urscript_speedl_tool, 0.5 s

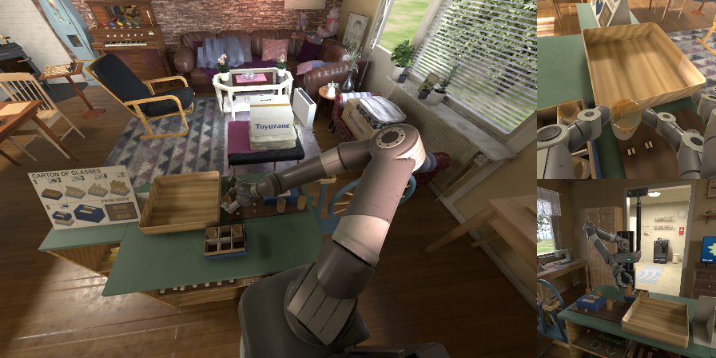R -187 733 515, -77 61 19, 22 -3 98, 39, tips 0 -33 175, 30 95 176, 0 29 178, -30 98 175. Base. Camera 914, 0 75 66, 100 0 0

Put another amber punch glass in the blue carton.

speedl(in_tool([-0.006, -0.182, -0.024, 0.27, 0.00, -0.21]), a=5)
rq_move(215)
set_thumb([0.000, 0.000, 0.000])
set_index([0.000, 0.000, 0.000])
set_middle([0.000, 0.000, 0.000])
set_ring([0.000, 0.000, 0.000])
set_base([0.000, 0.000, 0.000])
